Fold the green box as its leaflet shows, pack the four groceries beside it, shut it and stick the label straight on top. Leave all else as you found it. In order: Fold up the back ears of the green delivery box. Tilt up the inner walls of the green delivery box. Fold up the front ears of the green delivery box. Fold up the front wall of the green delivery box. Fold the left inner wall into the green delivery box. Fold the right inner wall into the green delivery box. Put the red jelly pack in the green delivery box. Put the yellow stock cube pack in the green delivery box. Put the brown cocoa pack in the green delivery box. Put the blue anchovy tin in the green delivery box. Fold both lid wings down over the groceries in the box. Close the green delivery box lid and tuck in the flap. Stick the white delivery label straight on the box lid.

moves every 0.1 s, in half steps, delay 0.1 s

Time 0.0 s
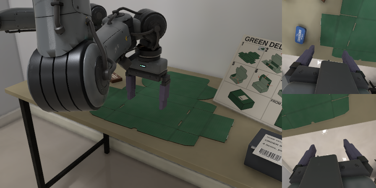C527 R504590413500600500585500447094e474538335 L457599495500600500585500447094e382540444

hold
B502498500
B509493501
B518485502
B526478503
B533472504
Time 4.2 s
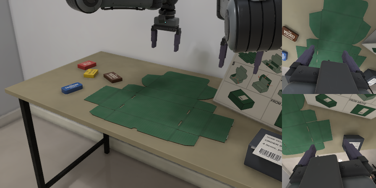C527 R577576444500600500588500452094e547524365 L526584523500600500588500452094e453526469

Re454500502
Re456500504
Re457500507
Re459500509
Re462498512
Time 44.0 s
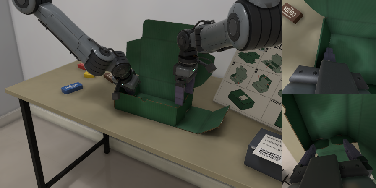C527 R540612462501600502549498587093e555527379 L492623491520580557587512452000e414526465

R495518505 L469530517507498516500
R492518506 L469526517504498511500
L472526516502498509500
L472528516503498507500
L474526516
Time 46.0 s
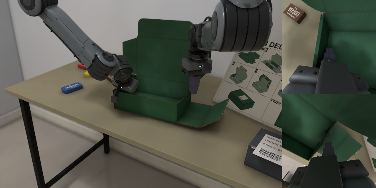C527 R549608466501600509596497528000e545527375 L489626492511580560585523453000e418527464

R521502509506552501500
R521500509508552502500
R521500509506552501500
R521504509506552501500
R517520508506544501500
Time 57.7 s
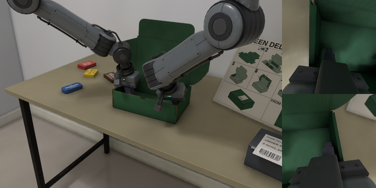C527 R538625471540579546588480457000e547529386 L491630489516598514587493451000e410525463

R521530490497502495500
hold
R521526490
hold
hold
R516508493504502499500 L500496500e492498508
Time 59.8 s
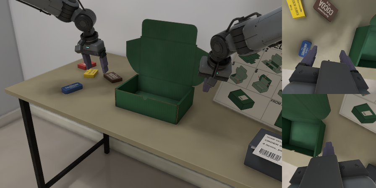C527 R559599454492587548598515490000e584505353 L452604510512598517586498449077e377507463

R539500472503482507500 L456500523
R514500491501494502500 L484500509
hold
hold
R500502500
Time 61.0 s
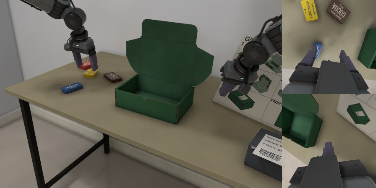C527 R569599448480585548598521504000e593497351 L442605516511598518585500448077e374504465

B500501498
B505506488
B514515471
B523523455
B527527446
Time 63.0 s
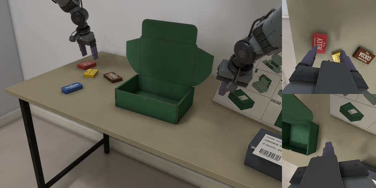C527 R569599450491585552596521482000e572497350 L432615581513598516578499437077e386501520

L476508531
hold
L500502498
hold
L500504502502500500497
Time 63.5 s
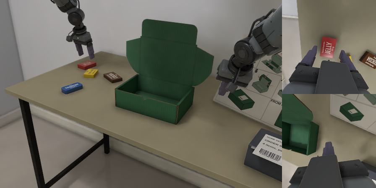C527 R569599449491585552596521482000e572497350 L428616586513598516579499439077e389502524

L498528500502498500500
L499550498500496500500
L500552498
L500542500500498500497
L498530501
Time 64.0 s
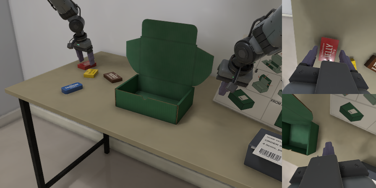C527 R569599449491585552596521482000e572497350 L428626586513598516580499440071e395507524

L500522500500500500497
hold
L500502500500500502497
hold
L498500500500500500497
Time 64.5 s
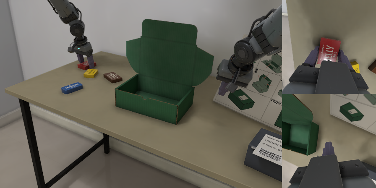C527 R569599449491585552596521482000e572497350 L427630586512598516580500441065e400509525

hold
L500500500500500500497
hold
L500500500500500500497
hold
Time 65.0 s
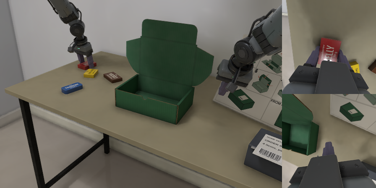C527 R569599450491585552596521482000e572497350 L427630586512598516580500441058e400509525

L500500500500500500497
L500500500
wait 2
L500476500
L501450496
L505434477
L516432450500498500500
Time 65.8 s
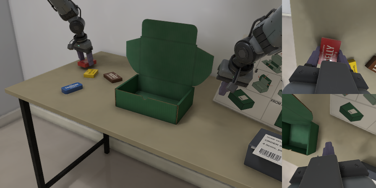C527 R569599449491585552596521483000e572497350 L427625586512598516580500441056e395506523

L526452422e438466465
L532474405500498498500
L536484398500496498500
L535484395500496500500
L534484397
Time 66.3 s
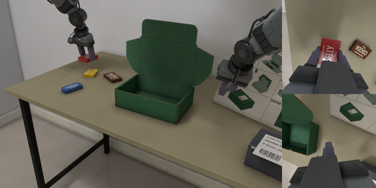C527 R569599449491585552596521483000e572497351 L434613565512598517582500443056e379499513

L534484397500498500500
L534484397498496500500
L534484397
L538484400500498500500
L543486403500496500500
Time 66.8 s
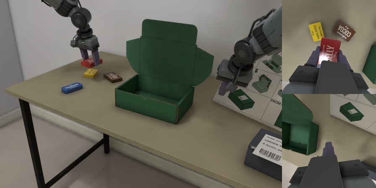C527 R569599449491585552596521482000e572497351 L444608536511598517583500445056e374497500

L556488410e511518470
L570490420500498498500e524530477
L583494433e539544480
L592498441500498500500e554554488
L596500448500496500500e564558498
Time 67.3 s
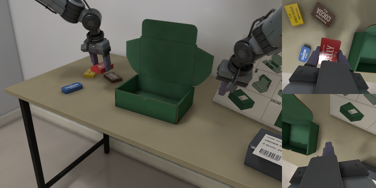C527 R569599449491585552596521482000e572497351 L461605512511598517585500447056e378504492

L598500451
L597500453500498500500
L597500453500498500500
L600500451500498500500
L598500451500498500500
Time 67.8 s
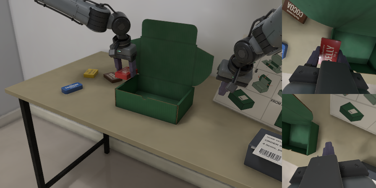C527 R569599449491585552596521482000e572497350 L489605498511598517586500449056e399520493

L597498453500498500500
L595500452500496500500
L593512454
L584528458
L556556472
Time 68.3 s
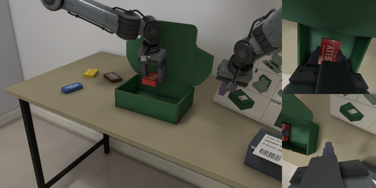C527 R569599450491585552596521482000e572497350 L516606485510598518587500451056e428529492

L521582488e537502457
L501584496
L496572499
L498550500
L498528501500498500512
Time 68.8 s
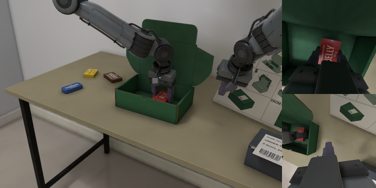C527 R569599450491585552596521482000e572497351 L523625481510598518587500451056e440529482

hold
L498502500
L498500500
hold
hold
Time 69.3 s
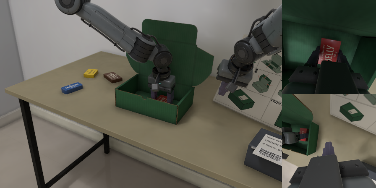C527 R569599450491585552596521482000e572497350 L523629481510598518588500452063e442529480

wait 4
L501500502
hold
hold
hold
L500474500
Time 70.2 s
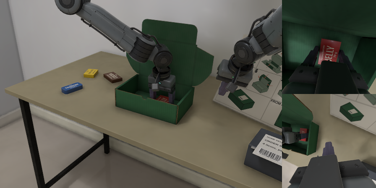C527 R569599450491585552596521482000e572497350 L523629482510598518588500452068e442529481

L500444500
L498426500
L495416503500500500503
L474420514500498500500
L444436528500496500500
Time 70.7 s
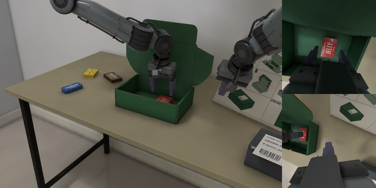C527 R569599449491585552596521483000e572497350 L523613482510598518588500452068e436529486

L415466540500494500500e418486545
L398490548500492500500e401478526
L393500553500492500500e395472508
L393502553500492500500
L393502553500492500500
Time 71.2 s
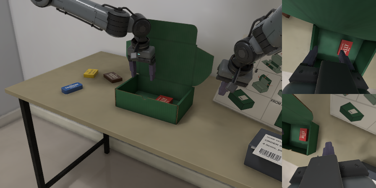C527 R569599450491585552596521483000e572497351 L500605493509598518590499457071e412525494

L394500551500492500500
L396500552502490500500
L397502556502490500500
L401506563500492500500e436450475
L408508571500492500500
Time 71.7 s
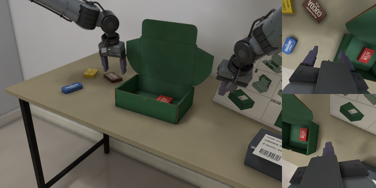C527 R569599449491585552596521483000e572497350 L470605508508598519594499465071e386511486

L421512584500490500500
L434520591500488500500
L446524600500488502500
L453526606500490502500e519518523
L457526607500490500500
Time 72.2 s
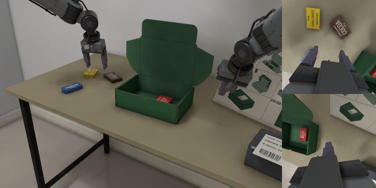C527 R569599449491585552596521482000e572497350 L449609531505598519597500475071e381507482

L458526603502490500500
L463522588500490500500
L471516571500492500500
L483508539
L493504511
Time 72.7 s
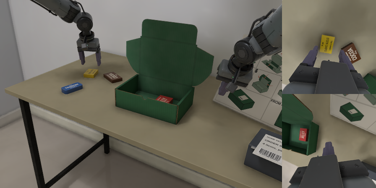C527 R569599450491585552596521482000e572497350 L439616557504598520599499484071e387512492

hold
hold
L498526500500500500497
L496552499
L498554500
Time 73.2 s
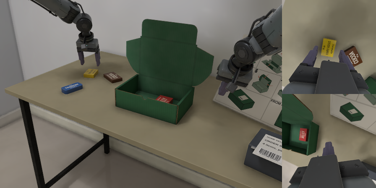C527 R569599450491585552596521482000e572497350 L437619558504598520599500484071e388513493

L500542500
L500530500
L500520500500500500497
L500510498
L500504500500500500497
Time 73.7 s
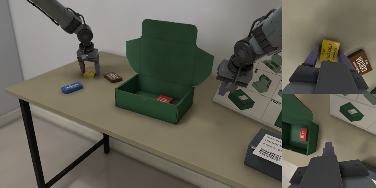C527 R569599449491585552596521482000e572497350 L437630558504598520599500484065e394516495

hold
L500500500500500500497
hold
L500500500500500500497
hold
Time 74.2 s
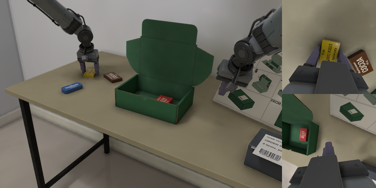C527 R569599450491585552596521482000e572497350 L437630558504598520599500484059e394516495

L500498500500500500497
hold
L498500500500500500497
hold
L500500500500500500497
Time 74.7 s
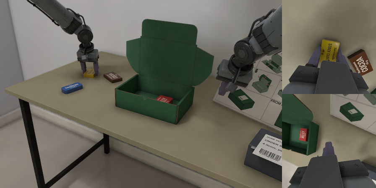C527 R569599449491585552596521482000e572497350 L437630558504598520599500484052e394516495

hold
hold
L500476500
L503450497e471482491
L509434479500502500500e461476481
L518430457500504500500e460474468
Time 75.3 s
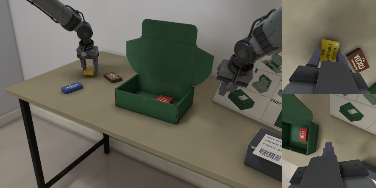C527 R569599449491585552596521482000e572497351 L437624558504598520599500484051e391514494

L528446431500506500500
L539466413500508500500
L543476403500510500500
L544476401500510500500
L545476404500510500500
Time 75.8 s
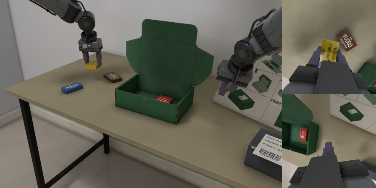C527 R569599449491585552596521482000e572497351 L446611539505598520597500477051e382508484

L548478408500510500500e488488499
L559482415500510500500
L572486422500512500500
L583492433500512500500
L589496443500510500500
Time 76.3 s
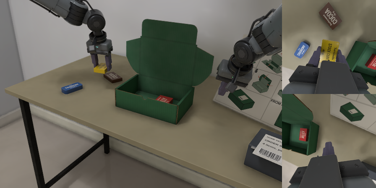C527 R569599450491585552596521482000e572497351 L461605514507598519595500467051e381507484

L594498450500510500500
L597498453500510500500
L599500453500512500500e581546531
L597502455498512500500e585540524
L590514457498510500500e585536505
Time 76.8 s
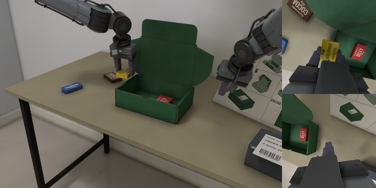C527 R569599449491585552596521482000e572497351 L488605499509598519591500458051e400520492

L581532461500508500500e581530486
L551558475
L521580488
L501582496498502500500
L498570500
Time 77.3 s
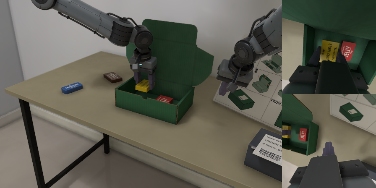C527 R569599449491585552596521482000e572497351 L505617492509598518588501452051e419527487

L498546500
L498526500500500498512
hold
hold
L500500500
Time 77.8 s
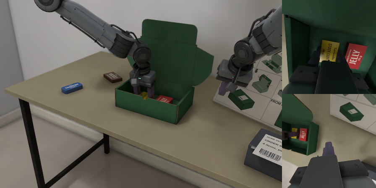C527 R569599449491585552596521482000e572497351 L505629491510598518587500452058e423528484

hold
hold
hold
L502472500
L500442502
L498422501
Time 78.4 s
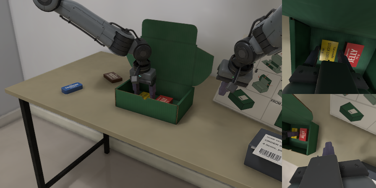C527 R569599449491585552596521482000e572497351 L505624491511598518588499452063e422528484

L495412503500504500512e468492542
L474422513500520500500e447484549
L451442526500538502500e425472538
L433470532500548502500e413462519
L428490535500554500500e412458506
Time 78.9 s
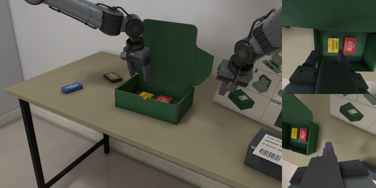C527 R569599450491585552596521483000e572497350 L498605495513598515576500435068e408524493

L426500534500556498500e419456506
L426500534500556500500
L428500535500556500500
L428500535500554500500
L428502535500554500500
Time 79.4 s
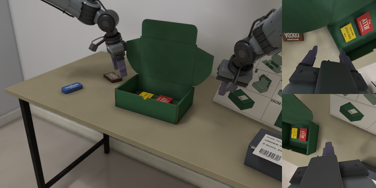C527 R569599449491585552596521483000e572497350 L477605505520598507532500405075e387511498

L434502536500556500500
L443506540500556500500
L454510547500554500500
L470514557500554500500
L487516563498556500500
